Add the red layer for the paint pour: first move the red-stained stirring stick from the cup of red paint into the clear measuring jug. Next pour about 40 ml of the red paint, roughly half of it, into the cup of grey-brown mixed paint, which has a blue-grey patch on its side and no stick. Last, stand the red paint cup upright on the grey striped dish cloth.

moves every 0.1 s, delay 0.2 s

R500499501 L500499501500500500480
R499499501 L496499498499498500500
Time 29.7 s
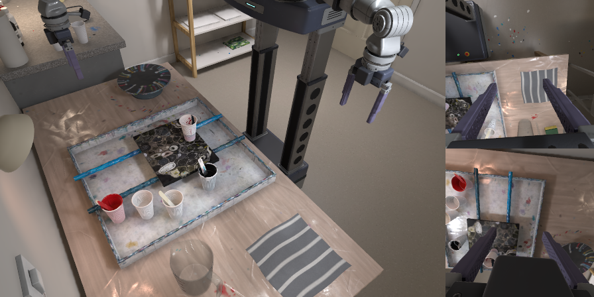C546 R386634463500600500445500583080e403572482 L594634412500600500555500417080e587572436

R498499501499500501500 L491499493498495500500
R495499501497501502500 L481499484497488501500
R492499502496501503500 L470498474495481503500
R490499502495501505500 L458498466494475504500
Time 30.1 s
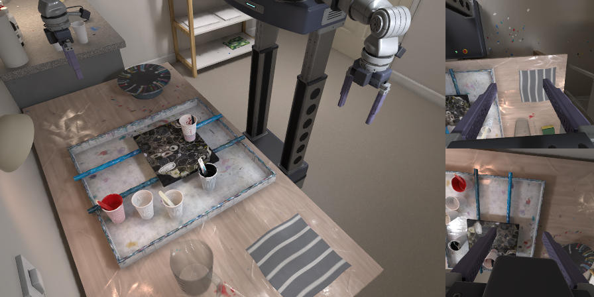C546 R386634463499600499445500583080e403572482 L591634410500600499559499420077e586572435

R489498502494501506500 L448497461493470506500
R488497502494501506500 L442497461494468508500
R487497502493501506500 L439496463494468509500
R488496502493502506500 L437495467495468511500
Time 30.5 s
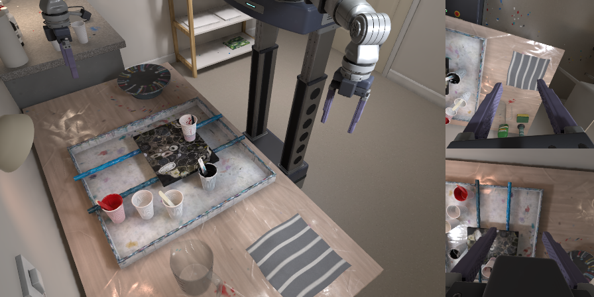C546 R382634464492599492446502584080e404572486 L574634395496599490584498446060e575572428

R488495503493502507500 L435495470496468512500
R488495503494501507500 L434494473497469513500
R488494503494501506500 L434494476498470514500
R488494503494501506500 L432493480499470515500
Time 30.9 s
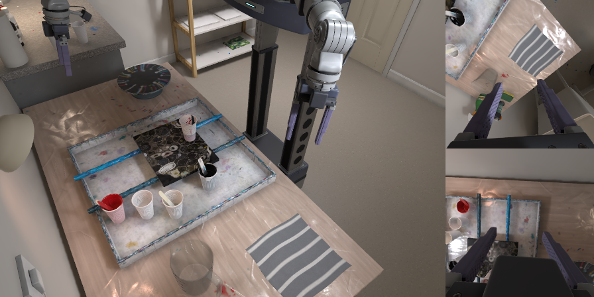C546 R377633464483597483447505585080e405572492 L548633382489597480599509488060e559572420

R488493503493502507500 L431492483500471516500
R489492503493502507500 L431492487502472517500
R489491504494501507500 L430492489503472517500
R489491504494501506500 L430491493504473517500
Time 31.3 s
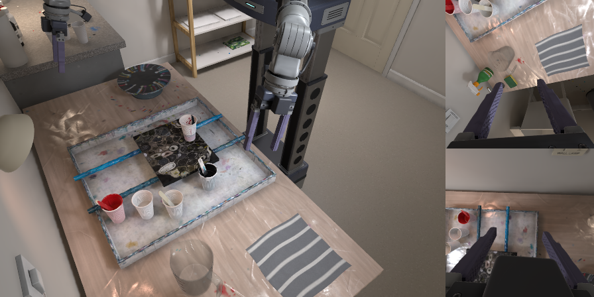C546 R372630465475594476448508585080e406572497 L521631373479594473592529528060e541572415

R489490504494501506500 L429491496505473518500
R489490505494502507500 L430490499507474519500
R490489505494502507500 L431490502508475519500
R490489505494501507500 L430490505510475519500
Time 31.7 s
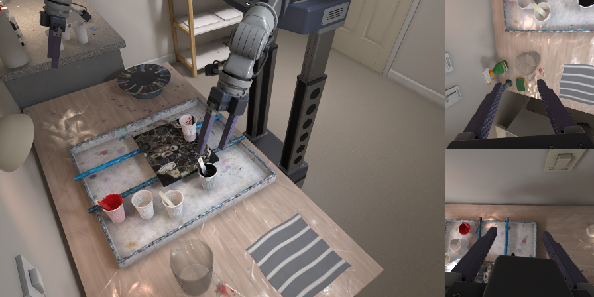C546 R368627466466589468449511585080e407572503 L492628370468590469566545561060e523572414

R490488505494501507500 L430490508511476518500
R490488505494501507500 L429489511512476519500
R491487506494502507500 L431489514512477519500
R491487506494502507500 L432488517514478519500
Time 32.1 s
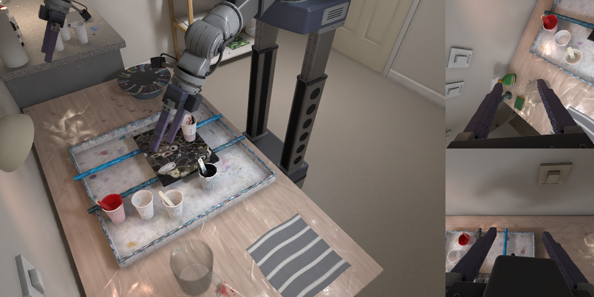C546 R364623468457582462449513585080e409572508 L464625372457584468528546584060e505572414

R492486507494501507500 L433488519515479518500
R492486507494501507500 L433488522516479518500
R492485507494501507500 L434488525517479518500
R493486506494502506500 L440489526517481517500
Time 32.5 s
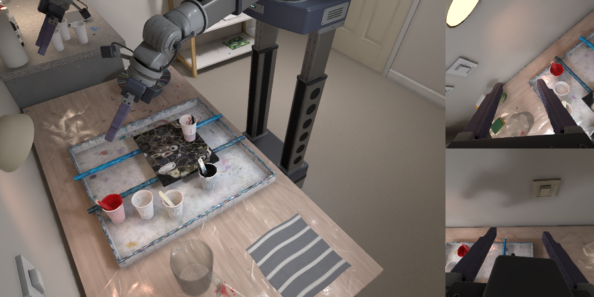C546 R360618470449574457450515585080e411572513 L436621378446578469490531595060e486572418

R494486506495502506500 L446489525516484515500
R495489505496501505500 L460491520513488512500
R497492504 L474493514509492508500
R499495503498500502500 L486495508505496504500
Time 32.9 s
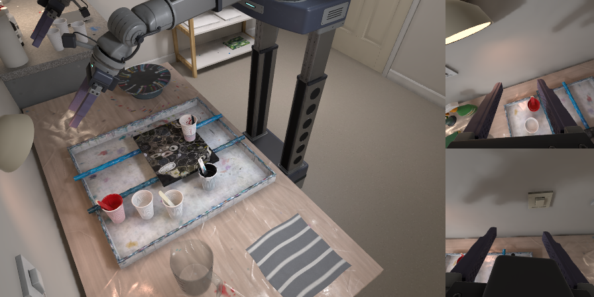C546 R357613472442566453450517585080e413572517 L412617388437572471462504592060e470572424

hold
hold
R501499500500500500500 L501498501500500500500
hold
